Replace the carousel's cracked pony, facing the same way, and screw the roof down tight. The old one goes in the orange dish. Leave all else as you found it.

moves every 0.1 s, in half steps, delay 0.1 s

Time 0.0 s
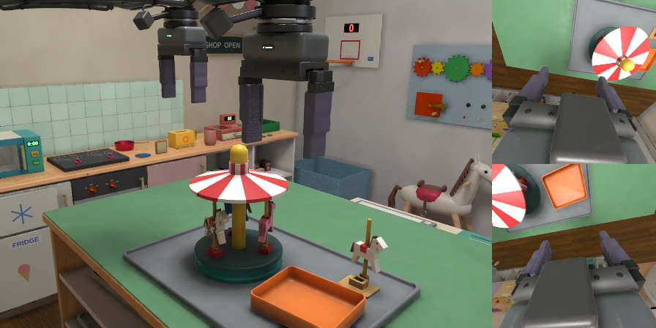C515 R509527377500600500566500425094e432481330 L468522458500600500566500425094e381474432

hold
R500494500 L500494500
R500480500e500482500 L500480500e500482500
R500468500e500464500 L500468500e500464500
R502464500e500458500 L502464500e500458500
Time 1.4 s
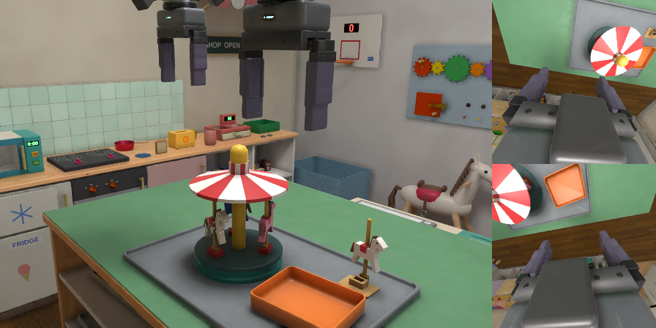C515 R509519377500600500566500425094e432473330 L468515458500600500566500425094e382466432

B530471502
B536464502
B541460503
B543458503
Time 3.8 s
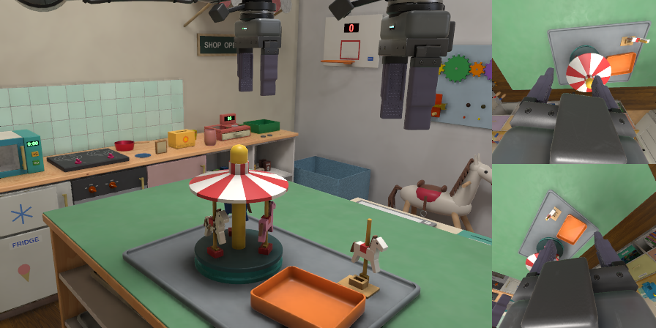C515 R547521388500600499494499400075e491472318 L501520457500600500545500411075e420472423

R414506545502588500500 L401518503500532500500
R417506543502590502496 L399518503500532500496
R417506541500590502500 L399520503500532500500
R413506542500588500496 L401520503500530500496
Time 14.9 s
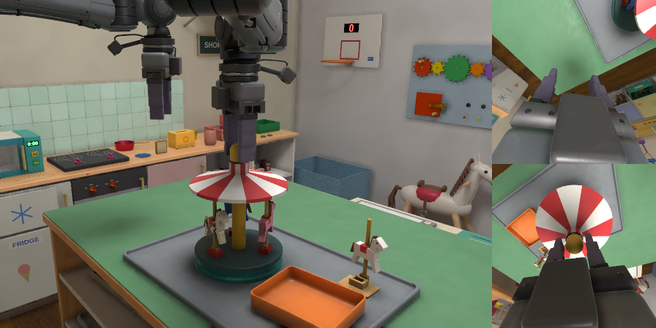C515 R496545433499600500463500593043e492479345 L453534479500600500496500400063e388474417

R500500500500608498500
R502500500500608500500
R500502500500606500500
R500502500500606500500
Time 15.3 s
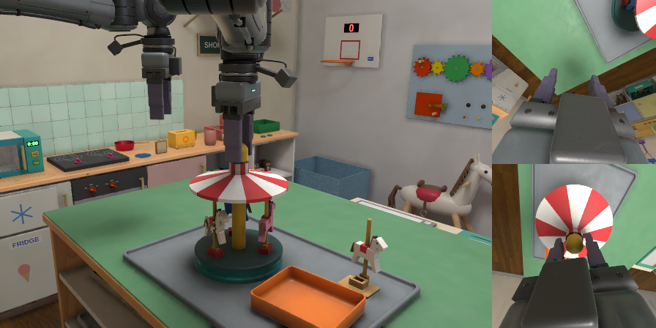C515 R496545433500600500544500590043e491479343 L453534479500600500496500400063e388474417

R500500500500608500500
R500500500500608500500
R500500500500606500500
R500500500500606500500
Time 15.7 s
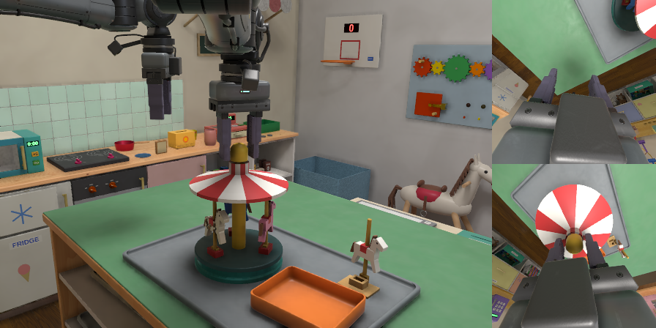C515 R496545433500600500596500528043e490479343 L453534479500600500496500400063e388474417

R500500500500608500500e496502520
R500500500498606500500
R500500502498606500500
R502500500500608500500
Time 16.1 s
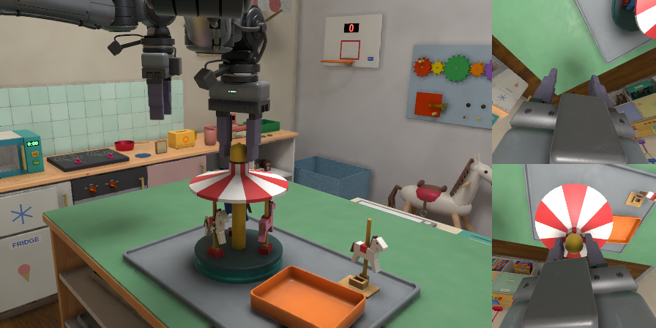C515 R495545433499600500585501448043e488479346 L453534479500600500496500400063e388474417

R500500500500608500500
R500502500498606500500
R500500500500606500500
R500500500500606500500e486496517
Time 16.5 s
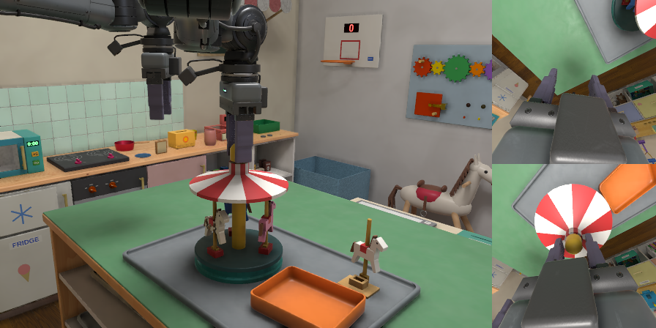C515 R496545433499600500519500402043e485479352 L453534479500600500496500400063e388474417

R500500498498608500500e498498508
R502500500498608498500e503498503
R500500502500606500500e502500500
R500500500500608500500e500502498
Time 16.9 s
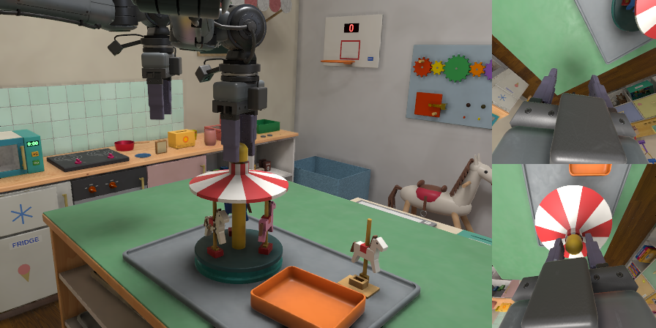C515 R496545433500600500440500420043e484478354 L453534479500600500496500400063e388473417

R500500500500608500500e500500498
R500500500500608500500e500500500
R500500500500608500500e500500500
R500500500500602500473e497500503
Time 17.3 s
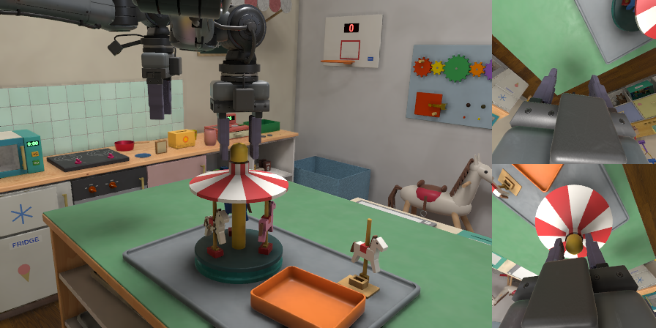C515 R496545433500600500400500491043e484478354 L453534479500600500496500400063e388474417

R500500500500578500500e495500505
R500500500500548500500
R500500500500522500500e500500500
R500500500
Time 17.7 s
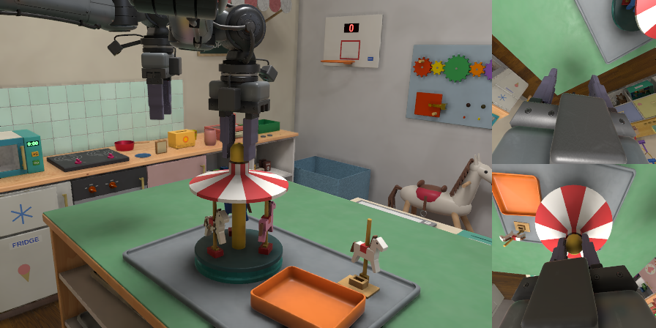C515 R496545433500600500412500548031e483478355 L453534479500600500496500400063e388474417

hold
hold
hold
hold
R500506500500484500500
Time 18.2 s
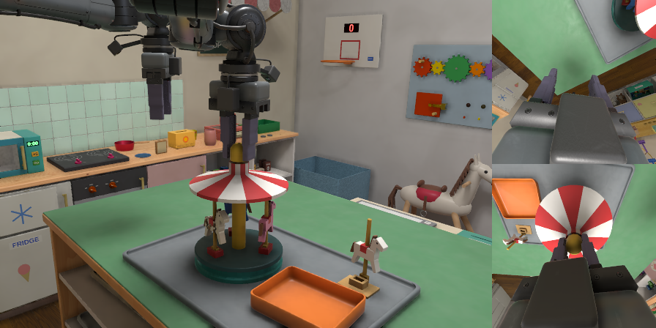C515 R496545433500600500414500550030e483478355 L453534479500600500496500400063e388474417

R500512500500464500500
R500512500500434500500
R500512500500406498500
R500512500500392500500
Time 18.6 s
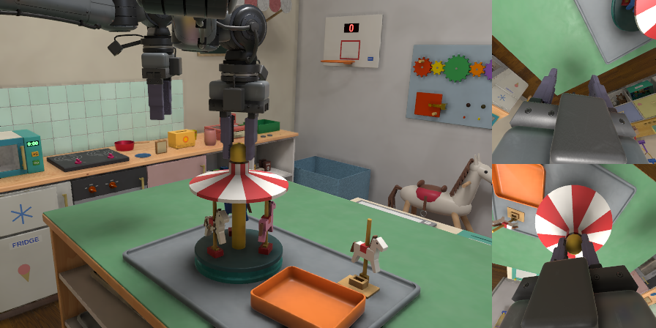C515 R496545433500600500401500515030e485479353 L453534479500600500496500400063e388474417

R500512500500390500500
R500512500500390500500
R500512500500390500500
R500512500502390500500
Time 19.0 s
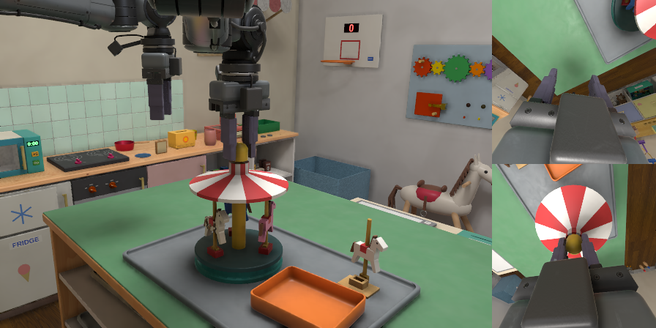C515 R496545433500600500422500437030e488479347 L453534479500600500496500400063e388474417

R500512500502390500500
R500512500500390500500
R498512500500390500500
R498512500502392500500
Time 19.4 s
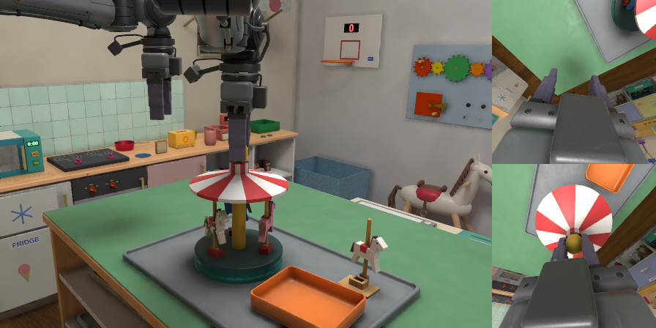C515 R496545433500600500495500400030e490479344 L453534479500600500496500400063e388474417

R498512500500392500500
R498512500500390500500
R498512498502390500500
R498512498502390500500
